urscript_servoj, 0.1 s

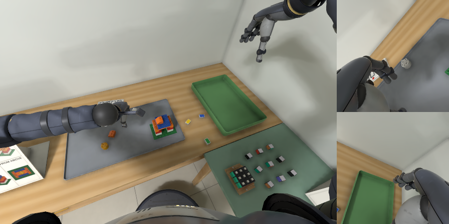R joints 78 57 -43 109 -112 101 -141, 532 -299 433, 0 0 -100, 100 0 0, 96, tips 15 -12 123, 21 106 124, 4 106 125, -13 107 122, -28 104 102. L joints 68 49 -92 124 28 -80 84, 485 168 136, 3 5 -100, -100 -4 -3, 54, tips 15 -12 124, 24 -81 125, 7 -81 125, -10 -41 65, -21 -39 60. Torso joints 713. Camera 123 -4 666, 59 -4 -81, -7 -100 0
servoj([1.3668, 0.9976, -0.7504, 1.9048, -1.9527, 1.7541, -2.4528]) # right
rq_move(0) # right
set_thumb([0.015, -0.012, 0.123]) # right
set_index([0.021, 0.106, 0.124]) # right
set_middle([0.004, 0.106, 0.125]) # right
set_ring([-0.013, 0.107, 0.122]) # right
set_little([-0.028, 0.104, 0.102]) # right
servoj([1.1786, 0.8571, -1.6017, 2.1570, 0.4887, -1.3877, 1.4591]) # left
rq_move(113) # left
set_thumb([0.015, -0.012, 0.124]) # left
set_index([0.024, -0.081, 0.125]) # left
set_middle([0.007, -0.081, 0.125]) # left
set_ring([-0.010, -0.041, 0.065]) # left
set_little([-0.021, -0.039, 0.060]) # left
set_torso([0.713])

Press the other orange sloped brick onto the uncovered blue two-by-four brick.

servoj([1.3654, 0.9981, -0.7512, 1.9033, -1.9540, 1.7524, -2.4546]) # right
servoj([1.1098, 1.0710, -1.6359, 2.0979, 0.4663, -1.0261, 1.2856]) # left
rq_move(112) # left
set_index([0.023, -0.082, 0.125]) # left
set_middle([0.006, -0.080, 0.124]) # left
set_ring([-0.010, -0.040, 0.066]) # left
